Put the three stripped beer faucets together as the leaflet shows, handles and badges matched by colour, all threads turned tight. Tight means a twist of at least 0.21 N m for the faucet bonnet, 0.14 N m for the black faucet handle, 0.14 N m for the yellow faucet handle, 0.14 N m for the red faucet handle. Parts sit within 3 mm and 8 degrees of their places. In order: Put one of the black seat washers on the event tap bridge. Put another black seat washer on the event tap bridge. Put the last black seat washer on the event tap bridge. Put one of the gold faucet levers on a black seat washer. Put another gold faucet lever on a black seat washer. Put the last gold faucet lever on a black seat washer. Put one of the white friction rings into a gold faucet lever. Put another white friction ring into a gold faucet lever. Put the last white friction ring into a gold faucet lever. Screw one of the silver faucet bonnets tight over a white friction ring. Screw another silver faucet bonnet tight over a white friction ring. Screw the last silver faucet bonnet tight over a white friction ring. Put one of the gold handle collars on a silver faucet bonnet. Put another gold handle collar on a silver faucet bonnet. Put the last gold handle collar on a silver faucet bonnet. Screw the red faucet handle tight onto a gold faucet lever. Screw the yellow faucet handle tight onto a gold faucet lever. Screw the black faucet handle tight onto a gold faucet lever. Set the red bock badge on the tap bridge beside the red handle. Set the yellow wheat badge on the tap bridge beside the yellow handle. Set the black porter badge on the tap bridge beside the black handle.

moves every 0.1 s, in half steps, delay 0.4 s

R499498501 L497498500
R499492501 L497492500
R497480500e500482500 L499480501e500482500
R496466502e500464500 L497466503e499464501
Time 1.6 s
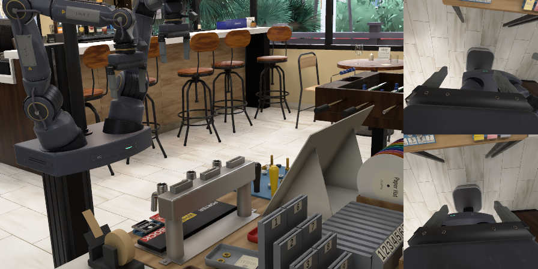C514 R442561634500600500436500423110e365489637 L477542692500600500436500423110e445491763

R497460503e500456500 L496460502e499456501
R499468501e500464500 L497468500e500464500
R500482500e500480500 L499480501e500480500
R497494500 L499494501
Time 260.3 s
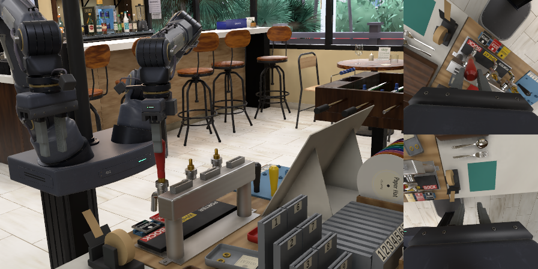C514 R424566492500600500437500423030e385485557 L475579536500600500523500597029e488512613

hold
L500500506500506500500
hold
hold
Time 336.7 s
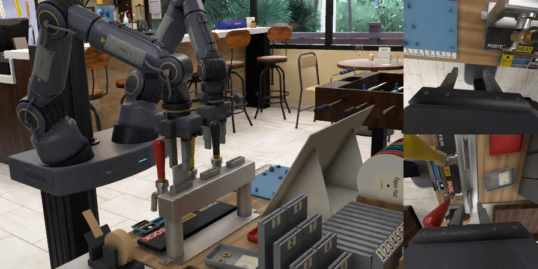C514 R487585525500600501577501436030e419496549 L508599612500600500437500423059e491487668

R399446451500614500500 L415582427
R396460451501610501500 L422586431
R399472454500602500500 L436584446
R411484462500588500500 L452574458
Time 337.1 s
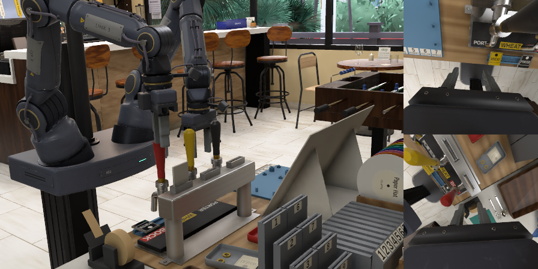C514 R475570519500600500532500405030e410490553 L496606601500600500437500423056e492489657

R436490473500558503500 L470556476
R459494483500528503500 L487538491
R483498493499510501500 L497518497
R494498500
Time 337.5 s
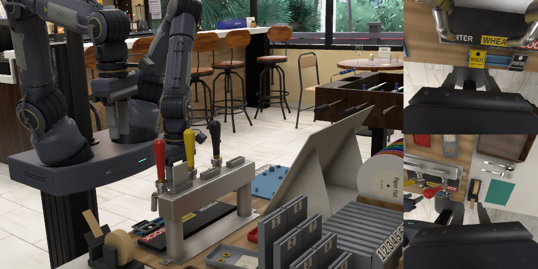C514 R454562508501600500454500411030e396485557 L480624587500600501437501423056e490498630

hold
hold
hold
hold
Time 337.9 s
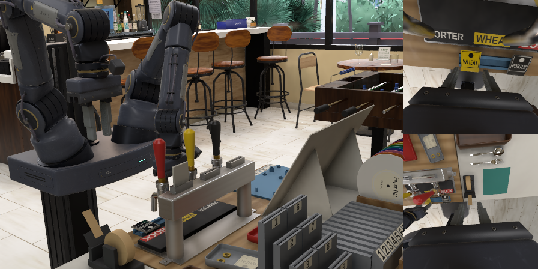C514 R446562504500600500437500423030e392484558 L477632584500600500437500423056e487504620

R502498504 L502498504
hold
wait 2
L499500504
L496502507
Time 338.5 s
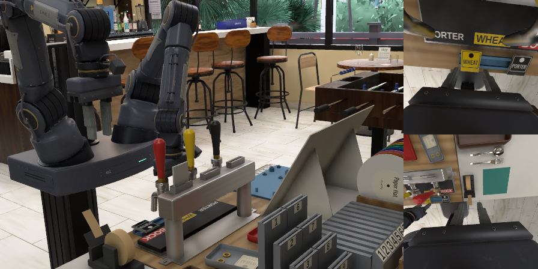C514 R446562504500600500437500422030e392484558 L478631584500600500437500423056e487504621

L498512506
L499522501
L499528501
L499528501
L500520503
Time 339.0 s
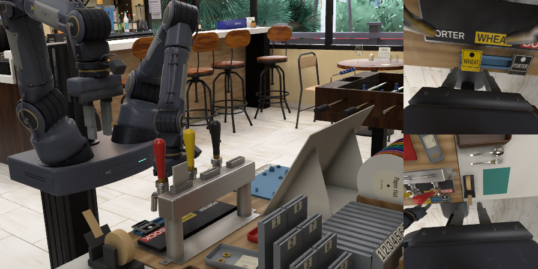C514 R446562504500600500437500422030e392484558 L477632585500600500437500423056e487504621

L500510503
hold
hold
L499500501500500500460
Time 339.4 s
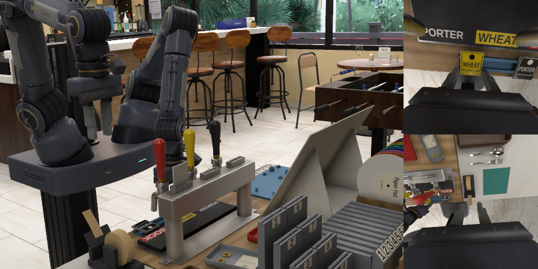C514 R446562504500600500437500422030e392484558 L477638585500600500437500423056e487508616

L499500501500500500460
L500498503500500500460
L500498503
hold
L499500501500500500490
L499500501500500500490
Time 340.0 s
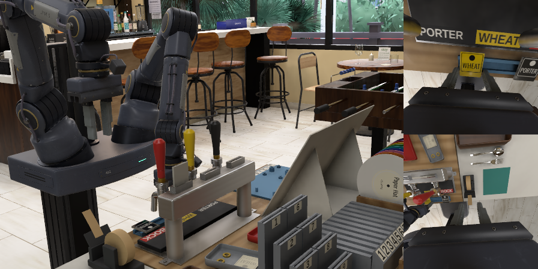C514 R446562504500600500437500422030e392484558 L477639585500600500437500423056e486509615

L499500501500500500490
hold
L500500503
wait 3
L500482503
R500498506 L500460503497504497500e506476529
R510496516501500499500 L501428499490528491500e491448553
R522492533505500494500 L505402497481552483500e474426575
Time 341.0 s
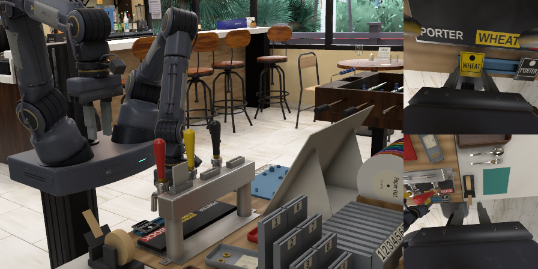C514 R446562504500600500437500422030e392484558 L477639585500600500437500423050e486509615

R541484560515500486500 L507382493472564480500e481422603
R562476584524500479500 L508372488468572482500
R571468595530500475500 L512374487467572486500
R570462593532500475500 L516380485465570491500
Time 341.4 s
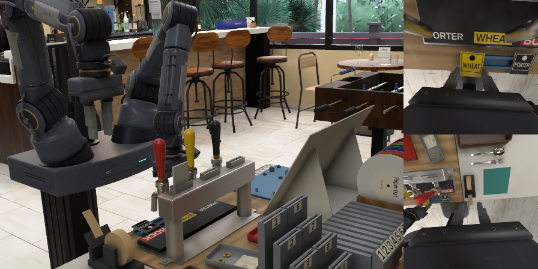C514 R447562506500600500437501422030e392484559 L478630585503600496430500429050e486502622

R565468584528500477500 L517394483469562496500
R559478579526500477500 L519406482473554500500
R556484576526500480500 L522412482475552502500
R554486575526500480500 L526418480473552506500
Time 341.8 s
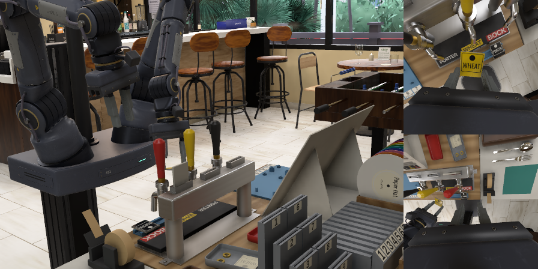C514 R459557521514598516438521424030e391483560 L479604582507595470404499473050e485487649

R554488575524500479500 L531422477475550510500
R553490570523500480500 L535426475477550511500
R551490566523500480500 L540432476478548513500
R546490562522500482500e516500500 L542444476480542514500
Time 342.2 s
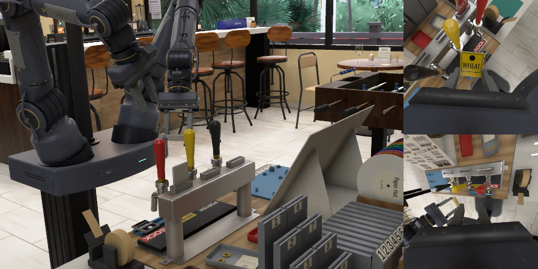C514 R472552539529589535444546431030e391483560 L484583578492587451401500516050e493489673

R533492545512500489500 L534464482485528511500
R517496526504500496500 L523480489493512505500
R504496514
L500496497
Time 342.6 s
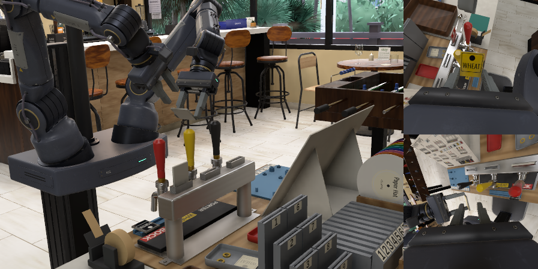C514 R484549554541576550452565441030e393484559 L491566574466576445415500552050e508501681

hold
hold
hold
hold
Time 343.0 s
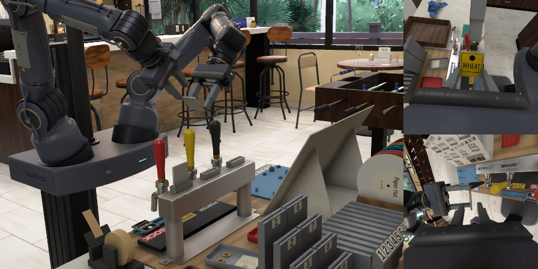C514 R489549561544571555455571445030e395484560 L497561571456571445422500563050e515508680

R497500500 L497498500
R496500499
hold
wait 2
R506512511501500499500
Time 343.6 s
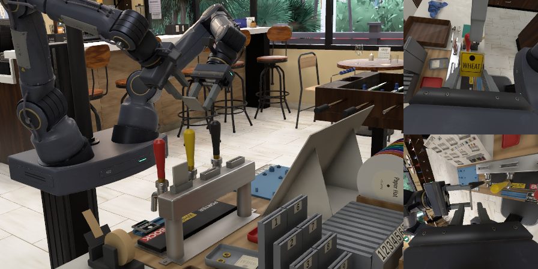C514 R489548561545571555455571445030e395484560 L497561571456571445422500563050e515508680

R514524520
R519528524
R517526523
R510518516
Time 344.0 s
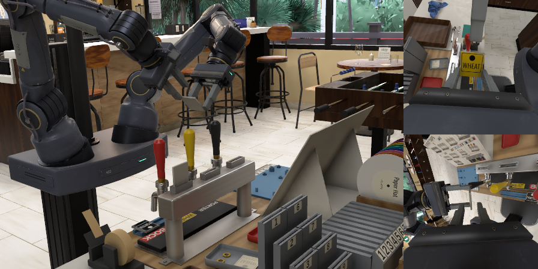C514 R489549561545571555455571445030e394484560 L497561570456571445422500563050e515508680

R503508508
R502502504
hold
hold
